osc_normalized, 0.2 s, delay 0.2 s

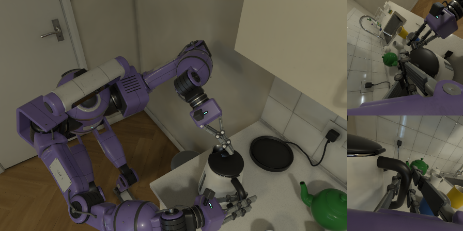R 799 247 141, 21 97 -14, 98 -20 5, 22. L 672 274 259, 83 10 -56, -26 -80 -54, 0. Camera 1000 -180 924, -58 41 -70, 57 82 1

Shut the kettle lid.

[0.000, 0.000, 0.000, 0.000, 0.000, 0.000, 1.00, -0.003, 0.003, -0.004, 0.000, 0.000, 0.000, 1.00]
